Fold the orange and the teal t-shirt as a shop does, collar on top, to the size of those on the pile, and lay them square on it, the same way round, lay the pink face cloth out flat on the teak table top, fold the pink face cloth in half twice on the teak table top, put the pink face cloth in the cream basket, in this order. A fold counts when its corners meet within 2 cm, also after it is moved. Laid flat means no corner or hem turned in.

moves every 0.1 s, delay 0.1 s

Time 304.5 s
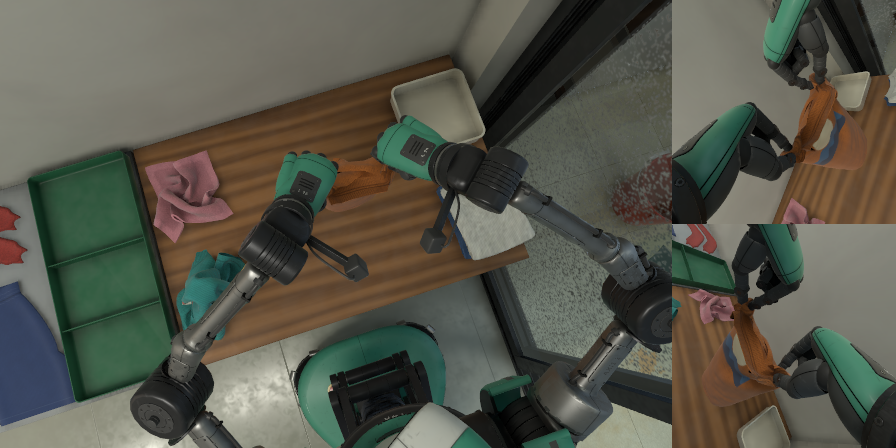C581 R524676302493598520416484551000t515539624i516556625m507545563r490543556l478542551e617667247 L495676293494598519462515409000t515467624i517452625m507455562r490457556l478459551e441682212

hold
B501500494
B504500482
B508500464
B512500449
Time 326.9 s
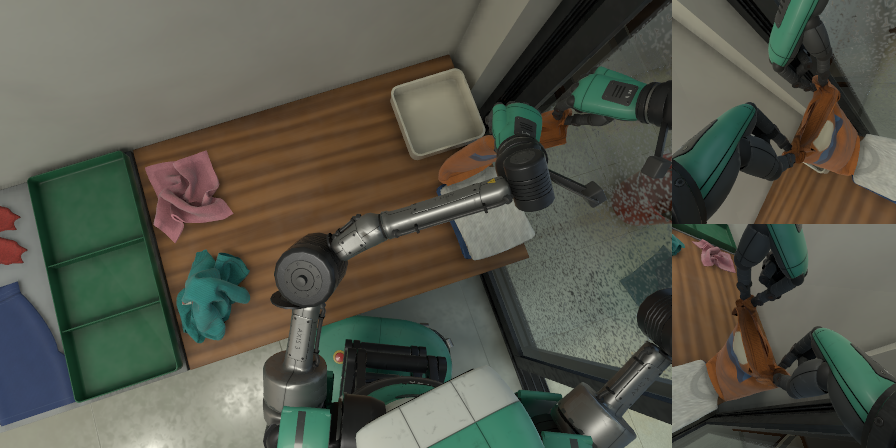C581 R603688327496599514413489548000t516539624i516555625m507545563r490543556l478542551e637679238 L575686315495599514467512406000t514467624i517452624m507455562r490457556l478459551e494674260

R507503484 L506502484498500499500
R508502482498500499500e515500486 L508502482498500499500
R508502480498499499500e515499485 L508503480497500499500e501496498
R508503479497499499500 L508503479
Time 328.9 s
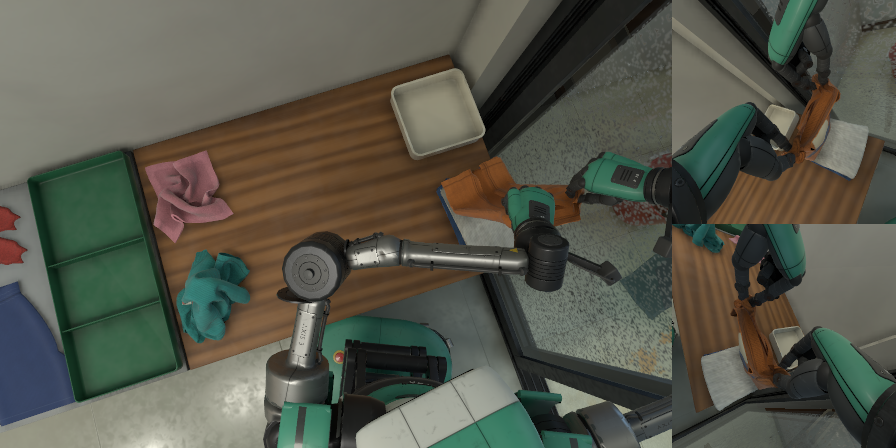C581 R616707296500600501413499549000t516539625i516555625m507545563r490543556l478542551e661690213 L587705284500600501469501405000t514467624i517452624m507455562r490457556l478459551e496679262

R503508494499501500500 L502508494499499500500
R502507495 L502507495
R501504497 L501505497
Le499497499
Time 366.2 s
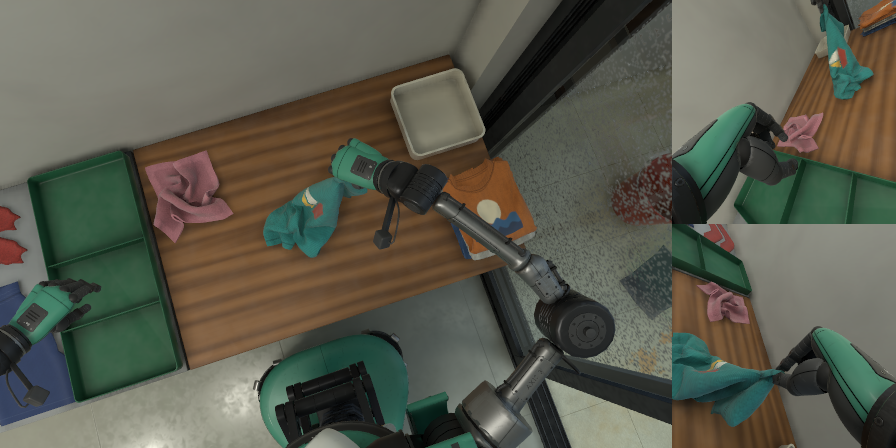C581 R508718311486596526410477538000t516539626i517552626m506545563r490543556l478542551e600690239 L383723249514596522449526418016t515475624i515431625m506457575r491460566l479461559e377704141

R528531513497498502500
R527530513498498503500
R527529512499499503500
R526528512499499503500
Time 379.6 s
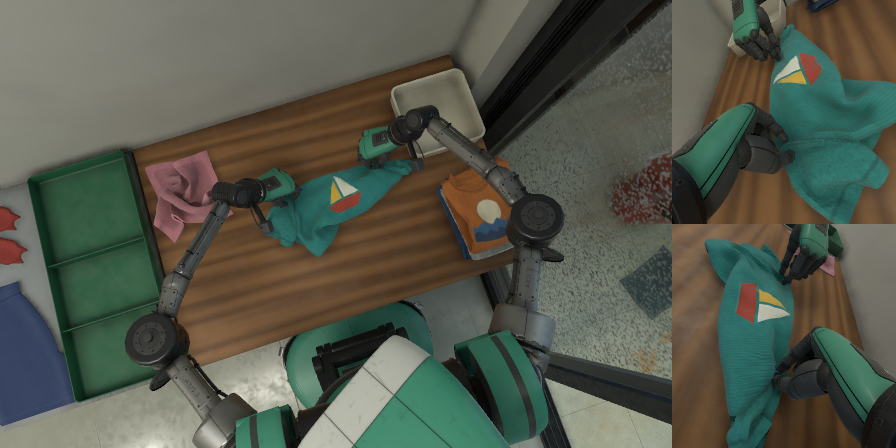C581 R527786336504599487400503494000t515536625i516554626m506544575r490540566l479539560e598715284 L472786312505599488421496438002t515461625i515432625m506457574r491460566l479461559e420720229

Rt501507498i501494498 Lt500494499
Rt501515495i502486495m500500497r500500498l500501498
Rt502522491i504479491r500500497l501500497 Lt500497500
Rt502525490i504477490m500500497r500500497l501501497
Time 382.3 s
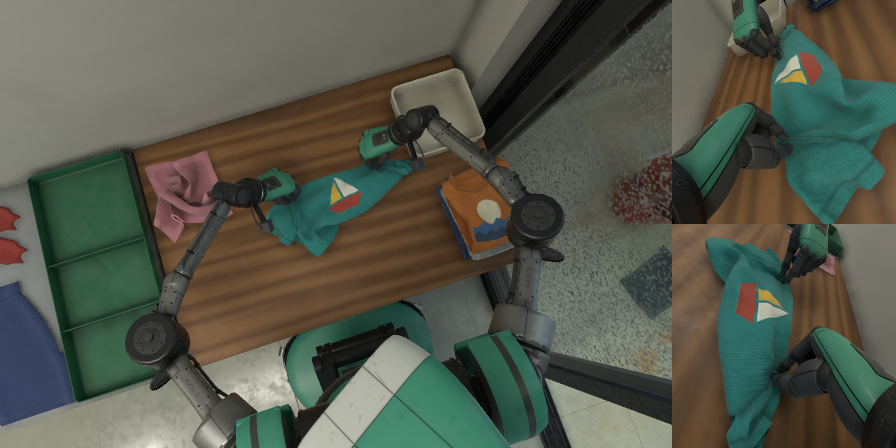C581 R527786336504599487400503494000t515538625i517552626m506545563r490543556l478542551e598715284 L472786312505599488421496438000t516452623i516435625m507455563r490457556l478458551e420720229

R499481498503500501500e510486498 L498483499502500502500e494487496
R499468498505500501500 L498469500504500502500e492481495
R499461497505500502500 L498461500505500502500e491479493
R499459496505500502500 L499459499506500502500e491481492
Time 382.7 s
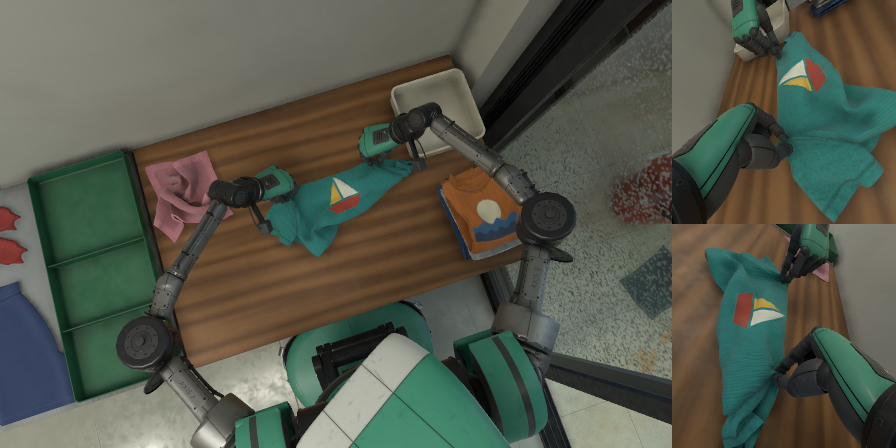C581 R527777336503600492400503494000t515538625i517552626m506545563r490543556l478542551e602711284 L471778312503600491421497438000t516452623i516435625m507455563r490457556l478458551e418716228

R498460496505500502500 L498459501506500502500e492482492
R498465497505500501500 L498464501505500502500e495485495
R499473498504500501500 L498472501503500501500e496489495
R499484499 L500484500
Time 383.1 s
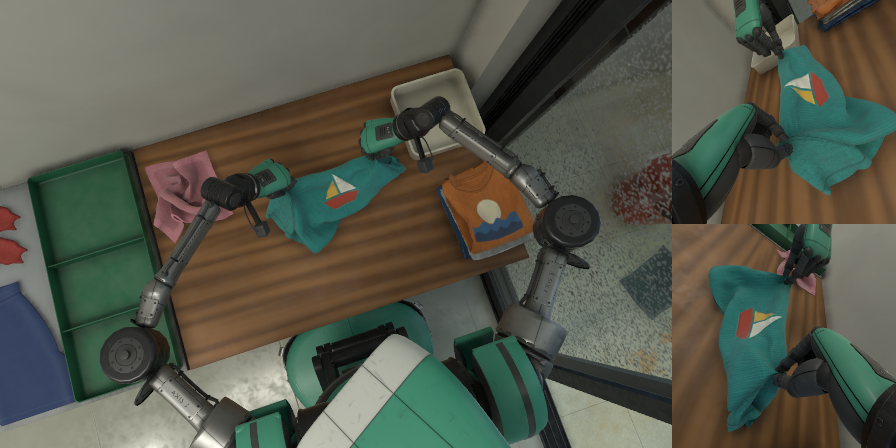C581 R526763334501600499400501494000t515538625i517552626m506545563r490543556l478542551e607704281 L470763312500600499422500438000t516452623i516435625m507455563r490457556l478458551e414709224

L500494500
R500500500
hold
hold
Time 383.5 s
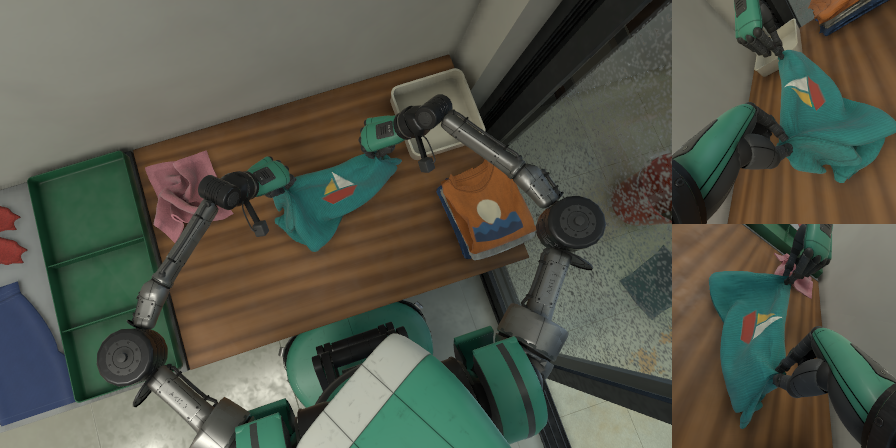C581 R526760334500600500400500494000t515538625i517552626m506545563r490543556l478542551e609702281 L470761313500600500422500438000t516452623i516435625m507455563r490457556l478458551e414707224

hold
hold
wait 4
R500491499502500501500 L499491499502500501500
R499482499504500501500 L498482499504500501500
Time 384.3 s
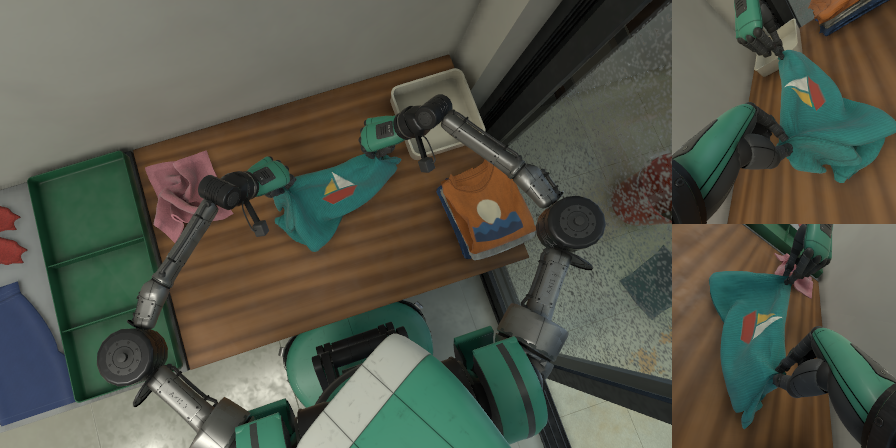C581 R526760334500600500400500494000t515538625i517552626m506545563r490543556l478542551e608702281 L470760313500600500422500438000t516452623i516435625m507455563r490457556l478458551e414707224

R498473499505500502500 L497473499505500502500
R498470499505500502500 L497471499505500502500
R498467500506500502500 L496466500506500502500e496484492
R497464501507500502500 L496464501507500502500
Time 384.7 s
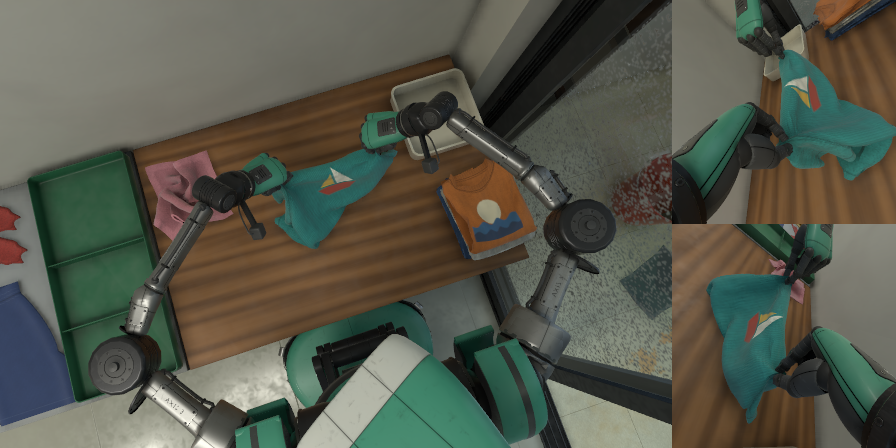C581 R525749334498600507400498494000t515538625i517552626m506545563r490543556l478542551e611700279 L469750313498600507422503438000t516452623i516435625m507455563r490457556l478458551e412704222

R497460501507500502500e504483495 L496460502508501503500
R497458502508500503500 L495459503508501503500
R496455503509500503500 L494455505508500503500
R495456503509500503500 L494455505508500503500
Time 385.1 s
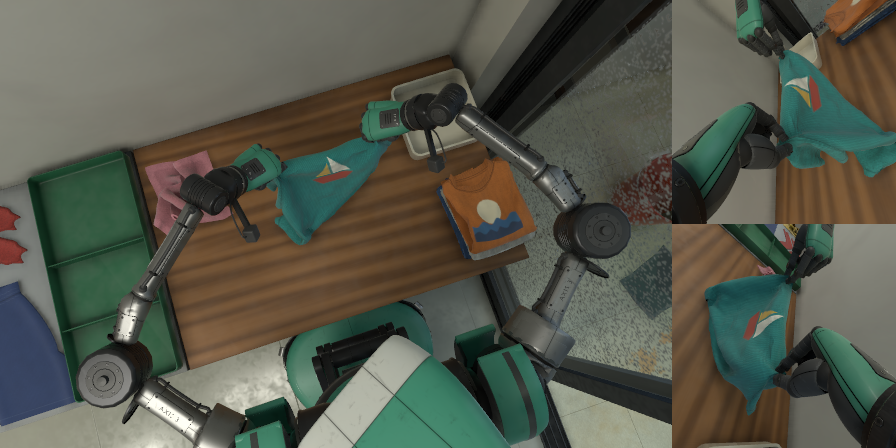C581 R524733335494598518400495494000t515538625i517552626m506545563r490543556l478542551e613694277 L467734314494598518421506439000t516452623i516435625m507455563r490457556l478458551e411697219

R495454505509500503500 L493453506509500503500
R495453506509500503500e498484496 L493453507510500503500
R495453507510500504500 L493453509511500503500e502485498
R494454508512500504500 L493454511512500504500e504484500
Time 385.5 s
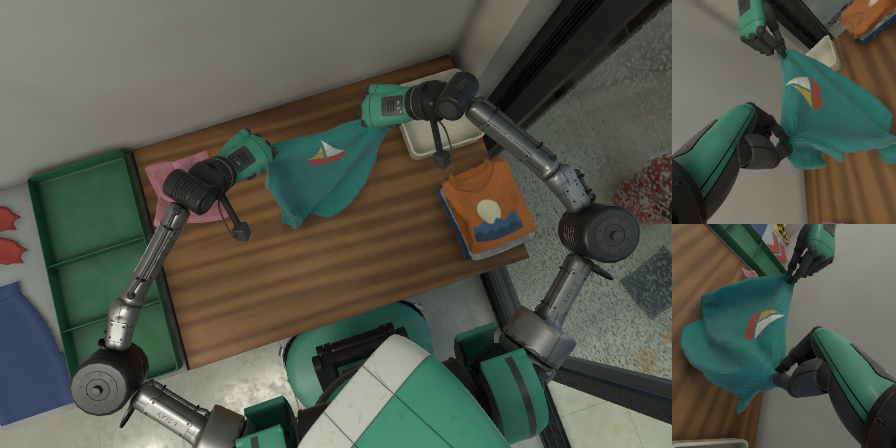C581 R522715338490595530401492493000t515538625i517552626m506545563r490543556l478542551e613689276 L464715317490595530421511440000t516452623i516435625m507455563r490457556l478458551e411693217

R494454512512500504500 L492454513512500504500e505484500
R493457514512500503500 L492457515511500504500e506488503
R492460516511500504500 L491459517511500504500e507490505
R491461518511500504500 L491461519511500504500e509489508
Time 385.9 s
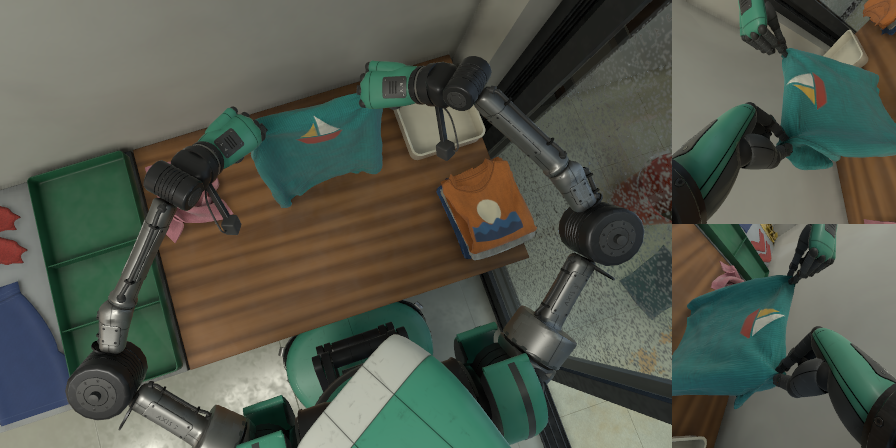C581 R519697343486588545401488491000t515538625i517552626m506545563r490543556l478542551e610683275 L461697323486588545420516442000t516452623i516435625m507455563r490457556l478458551e413687218

R493465519510500503500 L490465519511499503500e508492507
R492466518510500503500 L491466519510500503500e509491507
R493471517509500503500 L491470517509500503500
R493473516508500503500 L493472516508500503500
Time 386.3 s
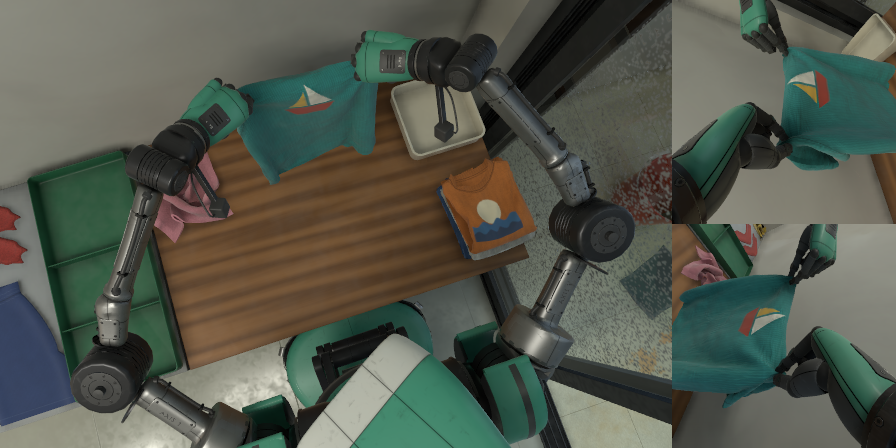C581 R515682351482580556402485490000t515538625i517552626m506545563r490543556l478542551e605679277 L457683331482581556419520445000t516452623i516435625m507455563r490457556l478458551e417683221

R495479514506500502500 L494478514507499502500
R495482511505500502500 L495482512506500502500
R497489507504500501500 L497489507
L498495503
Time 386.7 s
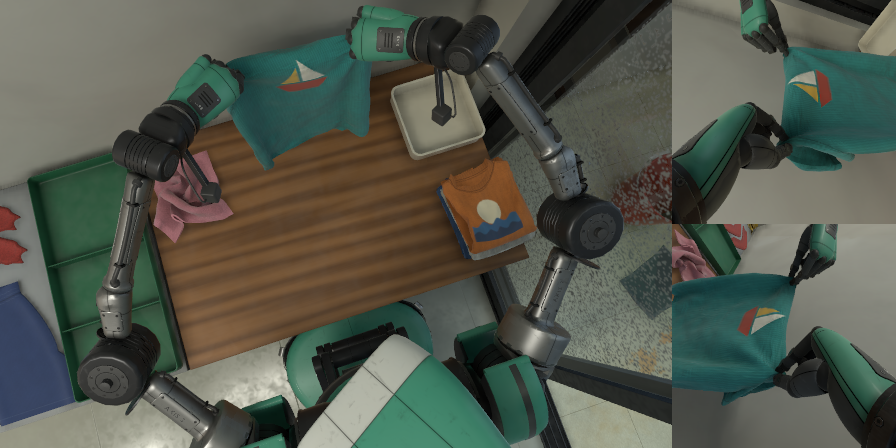C581 R513674356479575563402483488000t515538625i517552626m506545563r490543556l478542551e599677278 L454674337479575563418523447000t516452623i516435625m507455563r490457556l478458551e421681224

hold
R501499499
hold
L500500499
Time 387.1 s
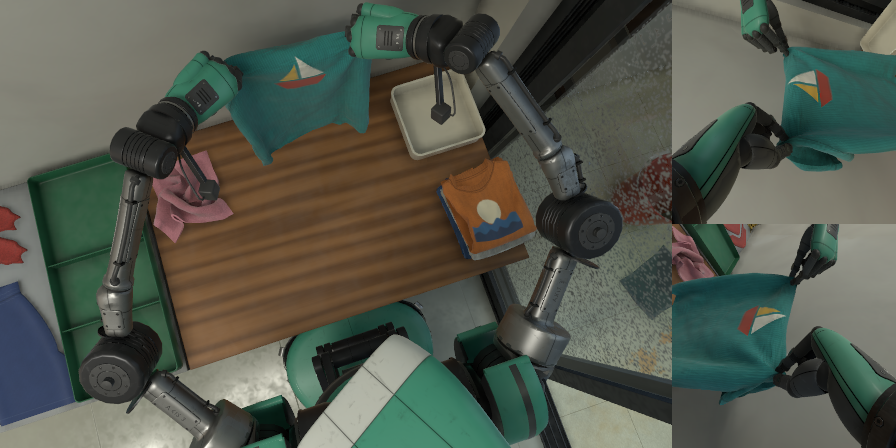C581 R513673357479574564402483488000t515538625i517552626m506545563r490543556l478542551e598677278 L454673337479574563418523447000t516452623i516435625m507455563r490457556l478458551e421680225

hold
hold
hold
hold
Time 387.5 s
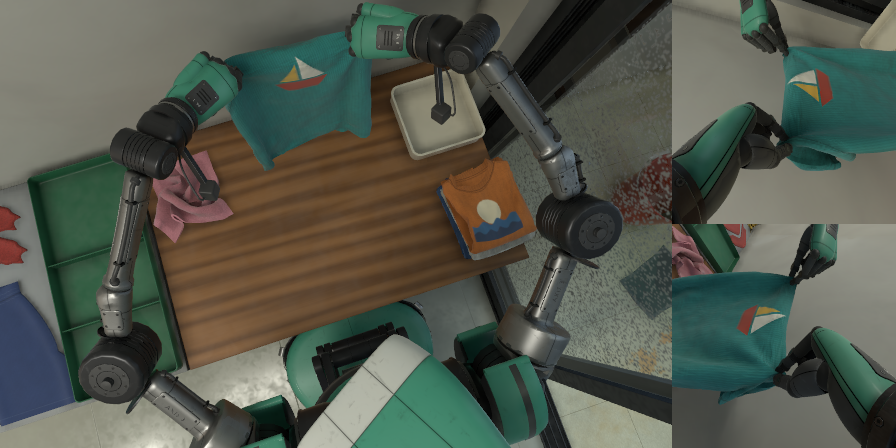C581 R513673357479574564402483488000t515538625i517552626m506545563r490543556l478542551e598677278 L454673337479574563418523447000t516452623i516435625m507455563r490457556l478458551e421680225

hold
hold
hold
hold
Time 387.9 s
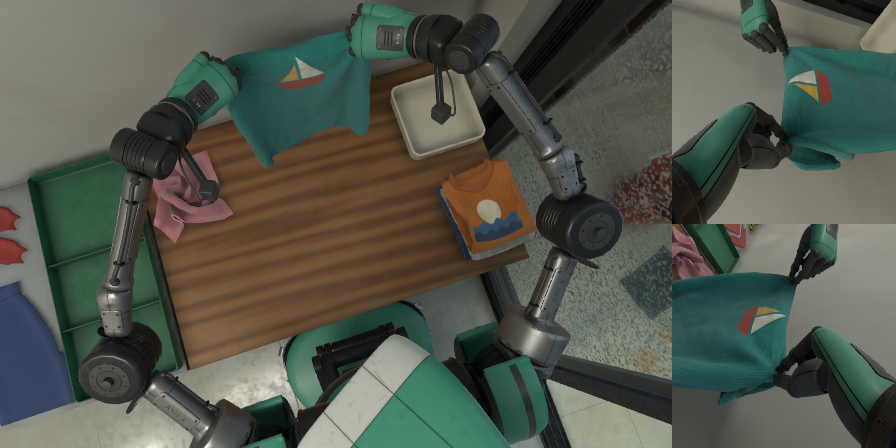C581 R513673357479574564402483488000t515538625i517552626m506545563r490543556l478542551e598677278 L454673337479575563418523447000t516452623i516435625m507455563r490457556l478458551e421680225

hold
hold
hold
hold
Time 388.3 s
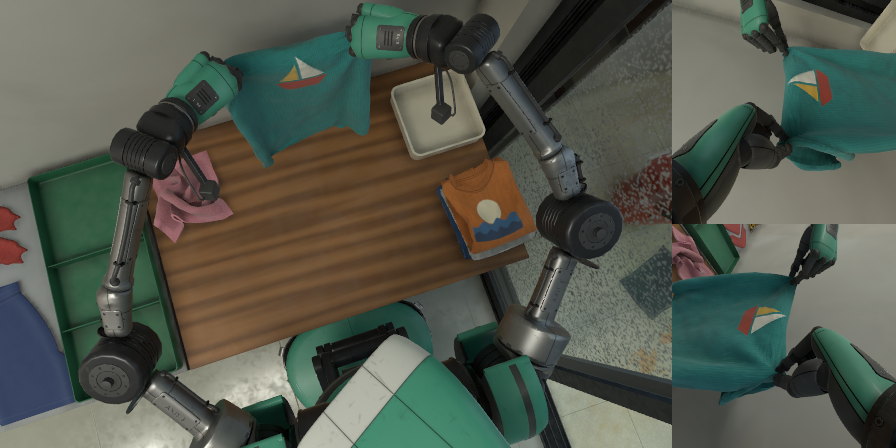C581 R513673357479574564402483488000t515538625i517552626m506545563r490543556l478542551e598677278 L454673337479575563418523447000t516452623i516435625m507455563r490457556l478458551e421680225

hold
hold
hold
R498505506 L497504507
R496510513 L495509514
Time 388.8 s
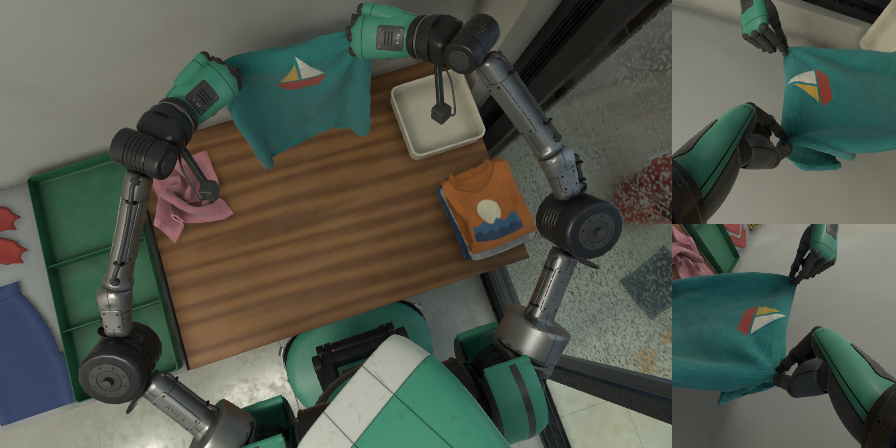C581 R513673357479574564402483488000t515538625i517552626m506545563r490543556l478542551e598677278 L454673337479574563418523447000t516452623i516435625m507455563r490457556l478458551e421680225

R495515518 L493514518
R495515519 L492514518
R495516518 L492515517501499500500
R495516516 L493515516
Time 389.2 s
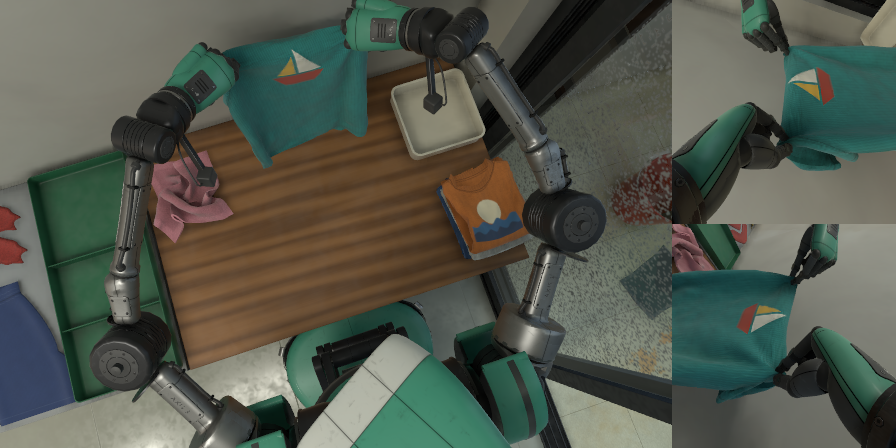C581 R511679364479574563402483488000t515538625i517552626m506545563r490543556l478542551e594679280 L451679345480575563418523447000t516452623i516435625m507455563r490457556l478458551e424683229

R496518515 L494518514
R497519514 L494519513
R497521512 L495520511e501507503
R498521509e499508503 L496520509e500505503
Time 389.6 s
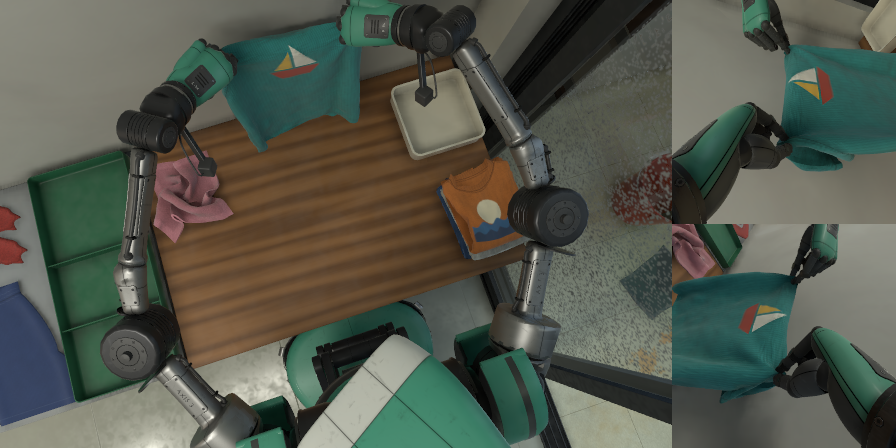C581 R509686370479574564402483488000t515538625i517552626m506545563r490543556l478542551e589683283 L449686350479574564419523446000t516452623i516434625m507455563r490457556l478458551e426686232

R499522505e504508502 L498521504
R501521501e509506501 L500521499
R502525495 L502524493
R504524489 L503525488
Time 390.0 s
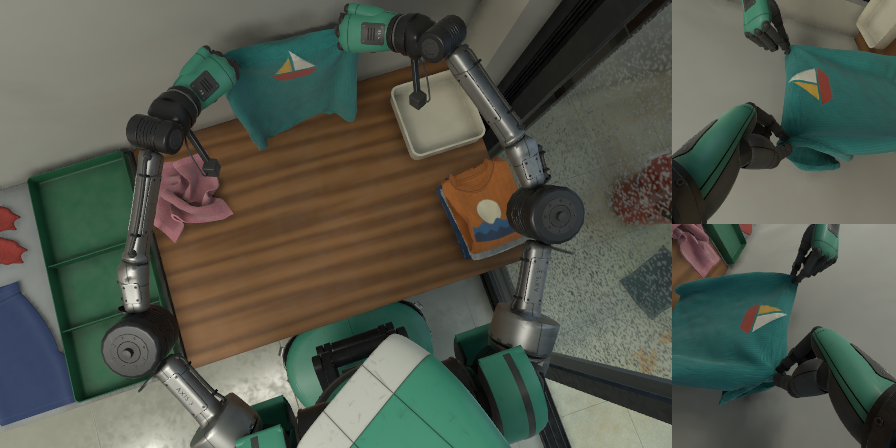C581 R509696372479574564402483488000t515538625i517552626m506545563r490543556l478542551e590686284 L449695352479574564419523446000t516452623i516434625m507455563r490457556l478458551e424689232

R506525484 L505526483
R507525480 L507526479
R508527477 L508526476499501500500
R509527476499500499500 L508528475498501499500
